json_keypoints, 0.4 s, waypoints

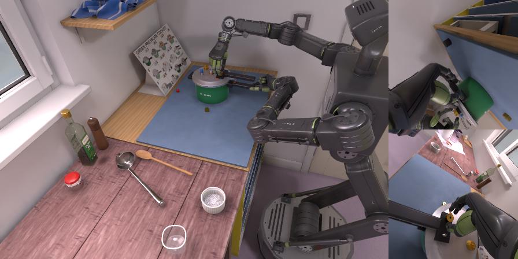R 591 -248 193, 0 0 -100, 24 97 0, 29, tips 14 25 124, 24 69 125, 6 69 125, -10 40 66, -22 39 59. L 420 -254 114, 95 2 -30, 7 96 27, 23, tips 15 -27 124, 24 -64 125, 6 -67 125, -10 -43 56, -22 -42 51. Base. Camera 230 899 877, 32 -67 -67, -93 -37 -7
{"right": {"points": [592.0, -248.2, 312.7, 585.6, -271.5, 192.6, 597.2, -223.9, 192.7], "thumb": [14.4, 24.9, 123.9], "index": [23.6, 68.8, 125.0], "middle": [6.0, 68.9, 124.9], "ring": [-9.7, 40.2, 66.3], "little": [-21.6, 39.3, 59.1]}, "left": {"points": [305.9, -255.7, 149.8, 421.9, -233.0, 120.0, 419.1, -274.6, 108.5], "thumb": [14.7, -27.2, 124.2], "index": [23.7, -64.2, 125.0], "middle": [6.5, -66.7, 125.2], "ring": [-9.8, -42.9, 55.5], "little": [-22.0, -41.6, 50.6]}, "base": [0.0, 0.0, 0.000]}

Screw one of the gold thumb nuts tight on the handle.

{"right": {"points": [591.5, -247.2, 307.8, 596.5, -271.1, 187.8, 587.8, -223.6, 187.8], "thumb": [13.6, 25.5, 123.9], "index": [23.6, 68.1, 125.0], "middle": [6.0, 69.4, 124.7], "ring": [-9.7, 40.2, 66.4], "little": [-21.2, 39.2, 58.6]}, "left": {"points": [304.3, -256.4, 150.0, 419.8, -239.6, 118.3, 418.1, -267.6, 110.6], "thumb": [13.5, -39.1, 121.2], "index": [22.8, -60.5, 124.3], "middle": [5.9, -56.9, 122.2], "ring": [-9.9, -43.1, 55.3], "little": [-21.7, -41.6, 50.5]}, "base": [0.0, 0.4, 0.000]}
